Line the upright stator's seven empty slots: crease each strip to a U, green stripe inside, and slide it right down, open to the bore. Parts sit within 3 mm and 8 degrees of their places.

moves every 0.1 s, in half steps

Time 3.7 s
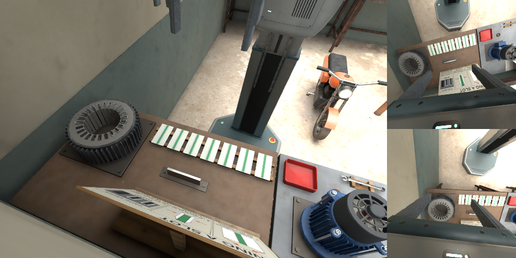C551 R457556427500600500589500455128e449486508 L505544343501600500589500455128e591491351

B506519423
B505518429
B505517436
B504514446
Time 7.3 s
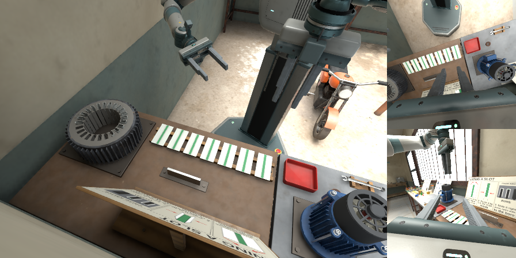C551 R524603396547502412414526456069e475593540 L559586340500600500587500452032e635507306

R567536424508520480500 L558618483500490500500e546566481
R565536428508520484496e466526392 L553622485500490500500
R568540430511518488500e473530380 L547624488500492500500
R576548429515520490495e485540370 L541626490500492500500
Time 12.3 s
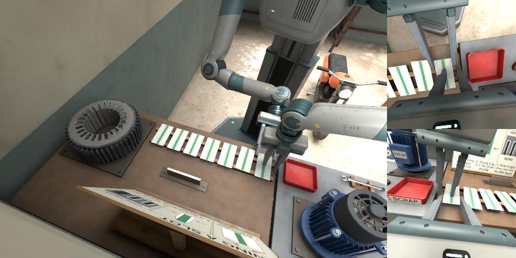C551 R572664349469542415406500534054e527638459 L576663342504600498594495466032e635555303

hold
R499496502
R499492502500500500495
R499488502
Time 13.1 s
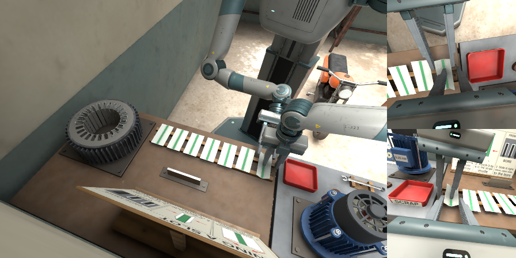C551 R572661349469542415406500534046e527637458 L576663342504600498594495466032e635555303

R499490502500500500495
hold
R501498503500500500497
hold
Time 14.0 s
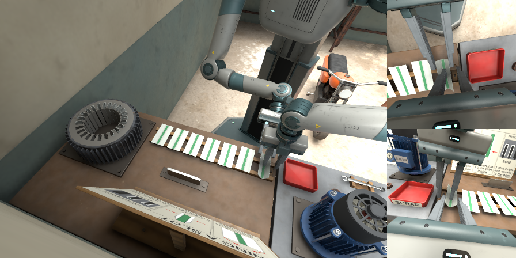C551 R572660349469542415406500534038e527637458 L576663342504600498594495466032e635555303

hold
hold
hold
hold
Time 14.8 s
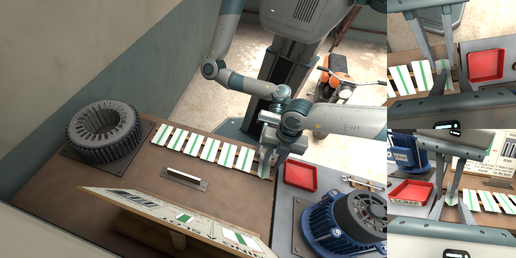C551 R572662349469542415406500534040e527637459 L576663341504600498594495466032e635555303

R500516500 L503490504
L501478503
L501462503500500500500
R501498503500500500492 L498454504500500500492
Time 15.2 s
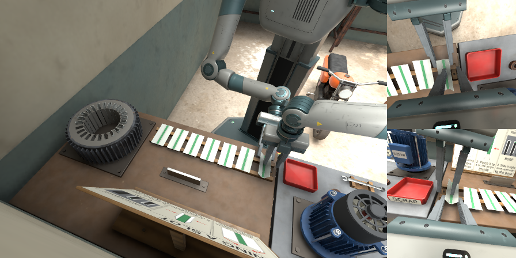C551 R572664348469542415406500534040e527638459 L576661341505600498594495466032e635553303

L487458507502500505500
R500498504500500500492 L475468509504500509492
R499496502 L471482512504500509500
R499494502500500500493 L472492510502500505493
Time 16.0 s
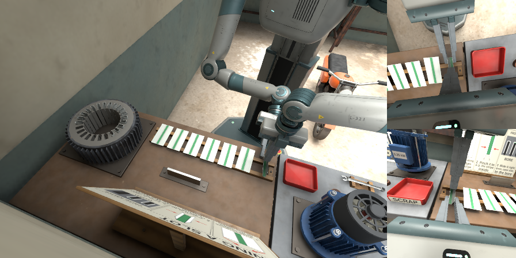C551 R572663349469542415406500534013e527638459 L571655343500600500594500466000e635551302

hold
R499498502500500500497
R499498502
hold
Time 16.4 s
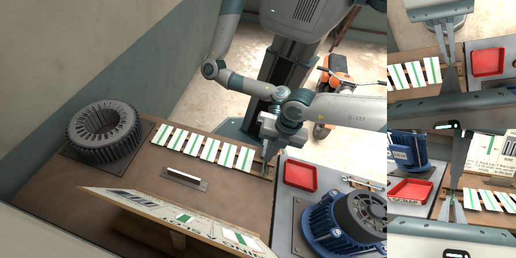C551 R572663349469542415406500534011e527637459 L571655343500600500594500466000e634550302

L501506503
R501496503 L501514503
L501520503
L501518503
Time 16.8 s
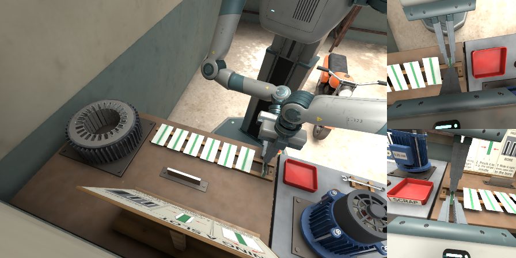C551 R572663349469542415406500534011e527637459 L571657343500600500594500466000e634552303

R499496502 L500512504
L500508504
hold
L501502503
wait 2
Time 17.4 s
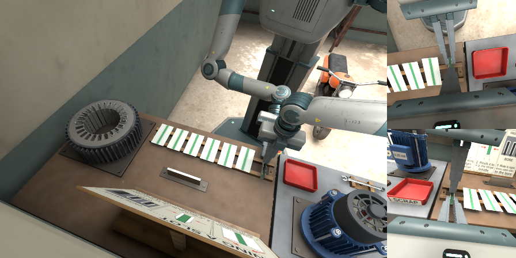C551 R572663349469542415406500534011e527637459 L571658343500600500594500466000e634553303

R499498502498500499496
hold
R499498502500500500496
hold
hold
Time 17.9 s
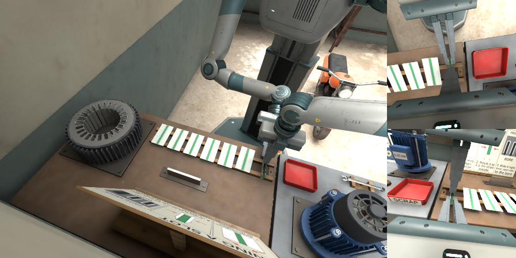C551 R572663349469542415406500534010e527637459 L571658343500600500594500466000e634553303

hold
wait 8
R499498502500500500510
R499498502500500500504
hold
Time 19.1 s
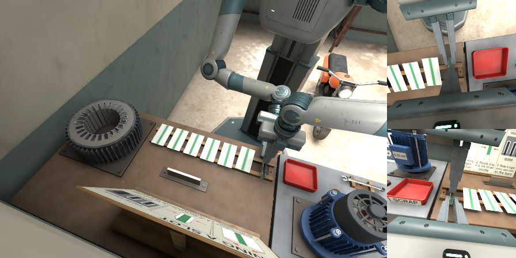C551 R572663349469542415406500534014e527637459 L570658343500600500594500466000e634553303

hold
R501498503498500499497
hold
hold
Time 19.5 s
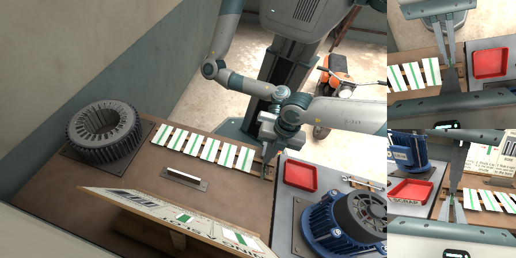C551 R572663349470542415406500534011e527637459 L570658343500600500594500466000e634553303

hold
L502490501501500503500
R501496503 L506476501503500508500
R501488503 L519456494505500516500
R501480503 L535444489508500527500
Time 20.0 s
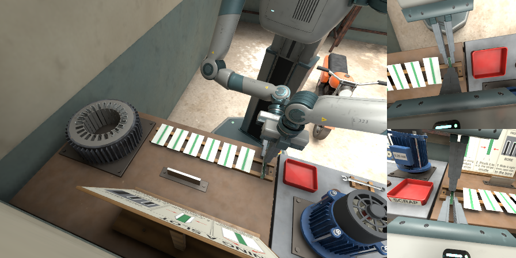C551 R572662349470542415406500534011e527637459 L571655343496600501594504466000e639551302

R503470504 L555440481512500533500
R502468505 L568446477513500536500
R502470505 L568456477512500533500
R500476504 L558468481510500528500
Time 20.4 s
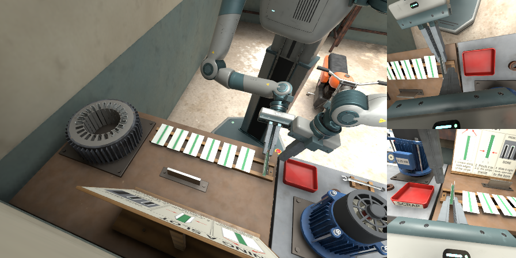C551 R573658349470542415406500534011e526637458 L582646339477597508591525467000e670547306

R498486504 L535480489
hold
L504496502
L501498503500500500500
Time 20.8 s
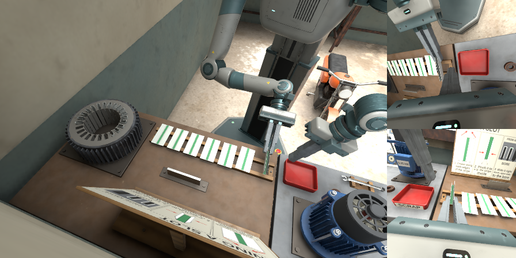C551 R572656349470542415406500534011e526637458 L586644337470595511589532467000e681546310

hold
hold
hold
hold
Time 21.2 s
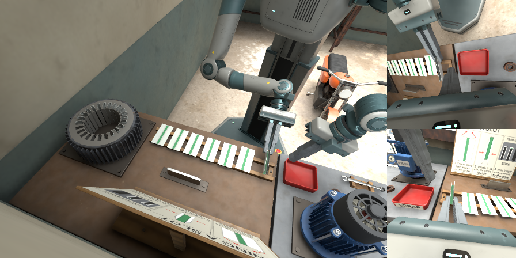C551 R573656349470542415406500534011e526637458 L586644337469595511589532467000e682546310

R501498503 L501500503
hold
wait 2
R487484504494496490500
R470470509484494478500
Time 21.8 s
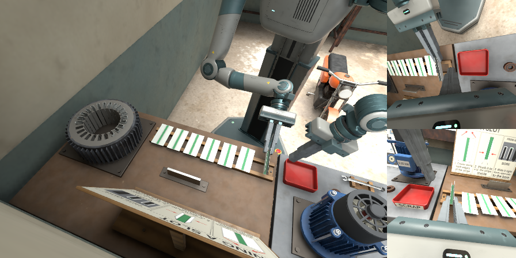C551 R573656349470542414406502533011e526637459 L587644337470595511589532467000e682546310

R446456512477490463500
R430450517474488450500
R408442520474490437500
R394436521477494427500
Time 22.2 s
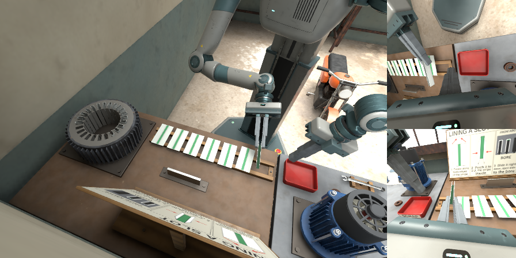C551 R564649351483537409407525527011e509634470 L586644338470595511589532467000e682546310

R381432524481498420500
R376432525486504418500
R371432527493510419500
R367432525499516420500
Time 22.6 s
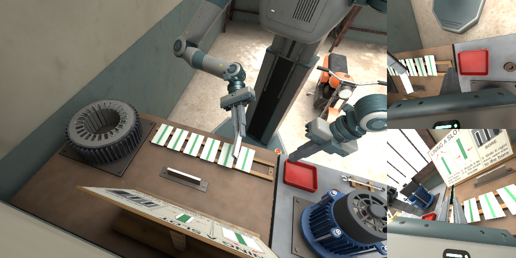C551 R541637355501531405434571523011e490625487 L586644338470595511589532467000e682546310

R364434523502522422500
R362438522506526424500
R361440524508532425500
R357442522509536428500
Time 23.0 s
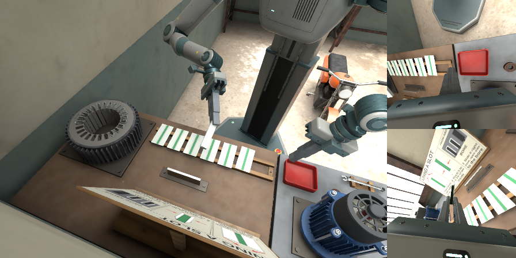C551 R521628358502533406470590531011e478615497 L587644337470595511589532468000e682546310

R356446520510542429500
R356448517509546430500
R355452514508550432500
R353456513507554436500
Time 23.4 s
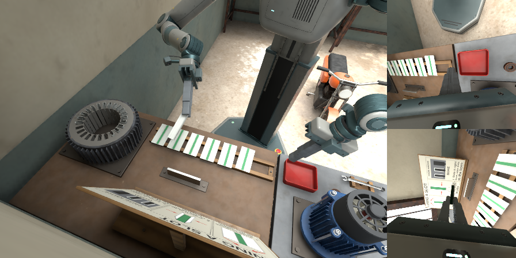C551 R496619361495539408518591538011e471607502 L586644338470595511589532467000e682546310

R353460513506558437500e479476493
R352464511505562439500e483484480 Le493494496
R353466509504566441500e488492467
R351472508503568443500e496502455
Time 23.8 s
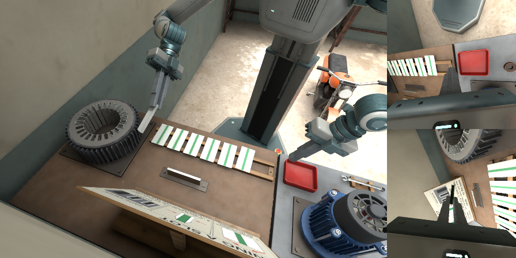C551 R468612363479548415566571524011e468603500 L586644338470595511589532467000e682545310

R353476509499572445500e500506444
R353482509497574446500e503508434
R355488510495578450500
R355490510494580452500
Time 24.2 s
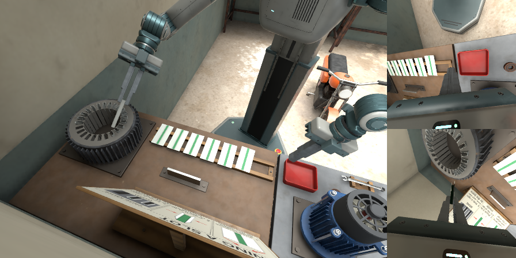C551 R442608364463557427589545490011e468604491 L586644338470595511589532467000e682545310

R358498512492584455500
R363502512488586458500
R374510513486588463500
R385512512485586468500
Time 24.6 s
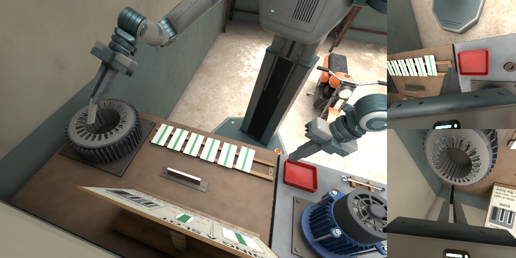C551 R419609365448565445581519445011e470605475 L586644338470595511589532467000e682545310

R406518512486580475500
R425520510488570480500
R451524508490558485500
R469524507491544491500
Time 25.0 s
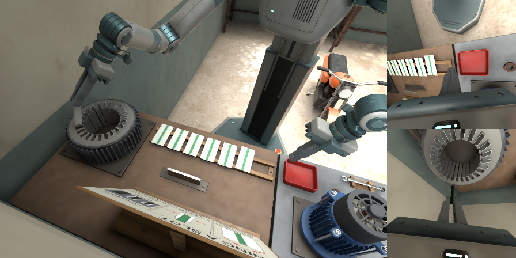C551 R404612366439571465553503415011e473604461 L586644337470595511589532467000e682545310

R485520503495528497500
R495516502
R498510504
R501508503
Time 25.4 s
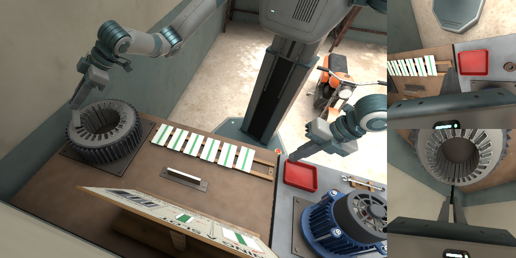C551 R402615367436571471542500409011e476605457 L587644337470595511589532467000e682545310

R501502503500500500500
hold
hold
R500506500
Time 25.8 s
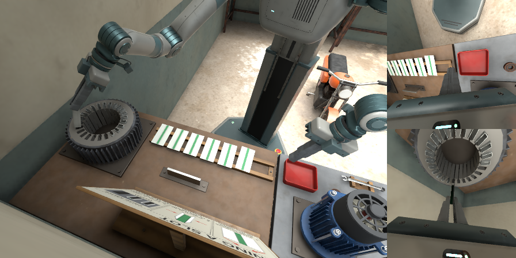C551 R403616367436571471542501409011e476605457 L587644337470595511589532468000e682545310

R500512500499498497500
R500516500
R499512502501498494500
R497512501505500491500
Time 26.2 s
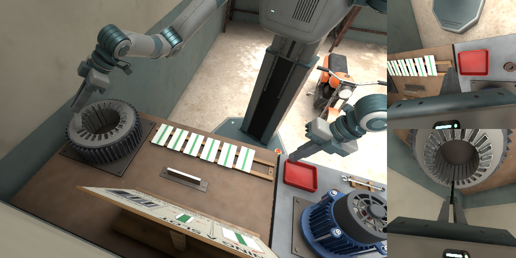C551 R402619366438572470543500410011e476606457 L587644338470595511589532467000e682545310

R492510498508500484500
R483512493511500474500
R475514491514500469500
R473522491515500467500
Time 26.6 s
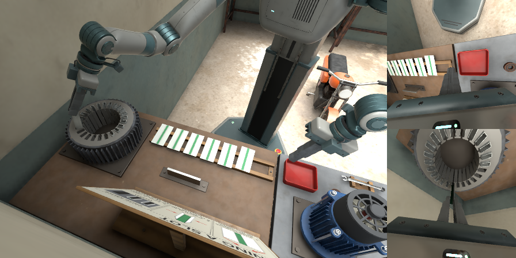C551 R400621365447581475543500410011e474599451 L587644338470595511589532467000e682545310

R478532491514500469500
R485544494510500476500
R490552497505500487497
R496556500502500496509
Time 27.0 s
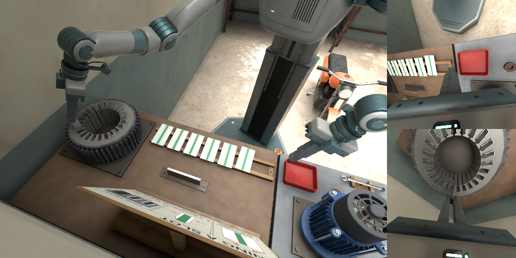C551 R396629363460590481543500409010e472590443 L586644337470595511589532467000e682545310

R499552502
R501540503498500504500
R501526503497500505500
R501512503
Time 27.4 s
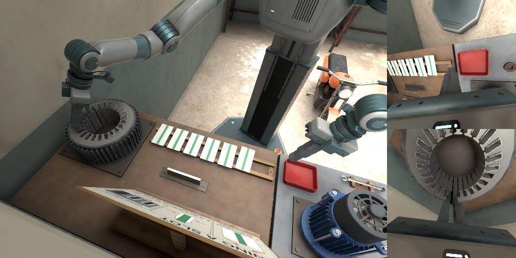C551 R396636363458589481543500410011e473594444 L587644338470595511589532467000e682545310

hold
hold
hold
R501498503498500499506
hold
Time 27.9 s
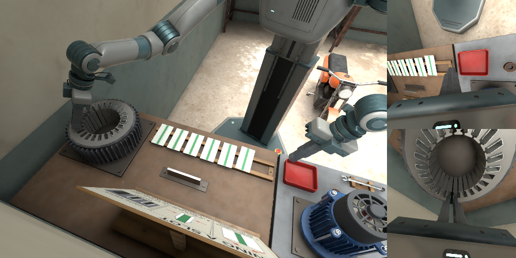C551 R396636363458589480543500410017e474594444 L587644337470595511589532467000e682545310

hold
hold
R501496503
R501492503
R501490503
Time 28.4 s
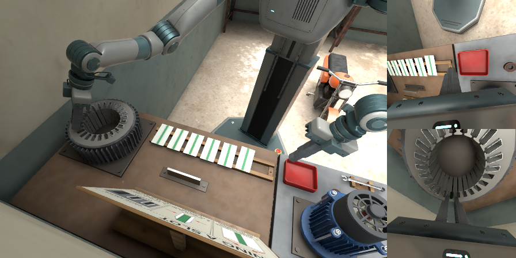C551 R396636363458589480543500410017e474595444 L587644338470595511589532467000e682545310

hold
hold
hold
R508496506500500500483
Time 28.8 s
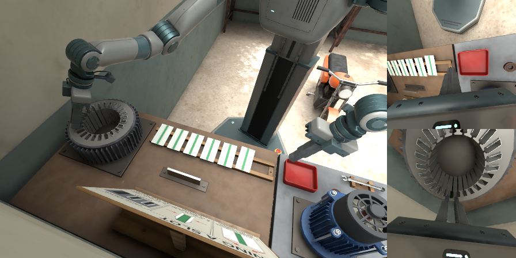C551 R396635363458589480543500410015e473594444 L587644338470595511589532467000e682545310

R515494510
R519496515
R519500512
R513512509
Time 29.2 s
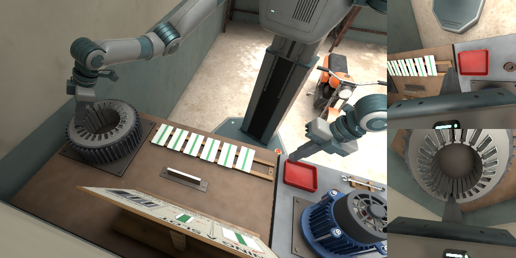C551 R399635365458588480543500410000e474597446 L587644338470595511589532467000e682545310

R506518505
R499516502
R496508500
R496500500
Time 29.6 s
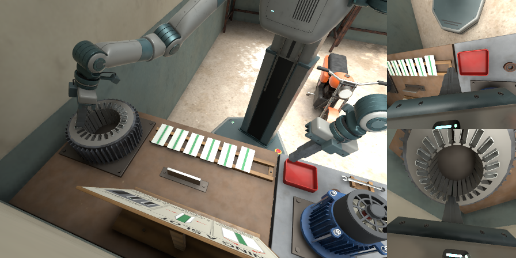C551 R399637365458589480543500410000e475598447 L587644338470595511589532467000e682545310

R496500500
hold
hold
R496492500
R497482501499498502500
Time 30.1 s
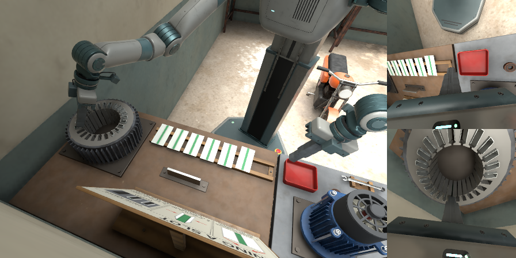C551 R399637365459589480543500410000e475597446 L587644338470595511589532467000e682545310

R502468501499490506500
R514456503501480512500
R533452506501466519500e490522549
R554452508503452524500
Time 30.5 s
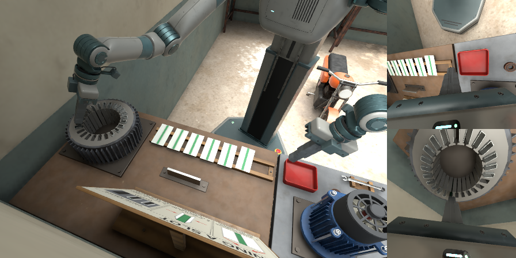C551 R401631365455586476551503414000e474599450 L586644337470595511589532467000e682545310

R581462509506438532500
R605470510507426538500
R625482511509418543500
R636490512510416546500
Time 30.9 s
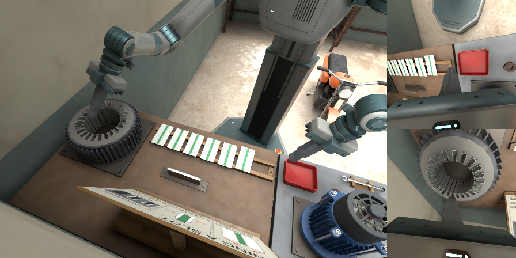C551 R416626366450577461578520441000e473607467 L587644338470595511589532467000e682545310

R643498512512416547500
R646504511511416549510
R648510510512418551507
R650514511512420551500
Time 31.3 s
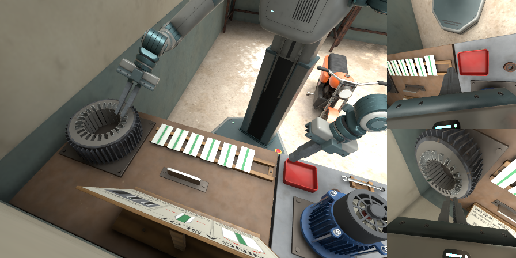C551 R441626368453567442587547484006e474612486 L587644338470595511589532467000e682545310

R650516511512422554505
R650518511511424556514
R653520510511426560500
R654522508510430562506
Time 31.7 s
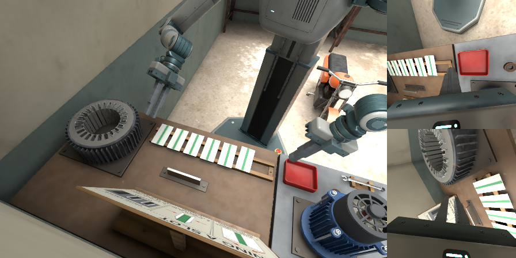C551 R466629369462557427565573523018e475612499 L587644338470595511589532467000e682545310

R654524508510432564500
R653526506510434564507
R652530507509438565500
R651532505509440568507
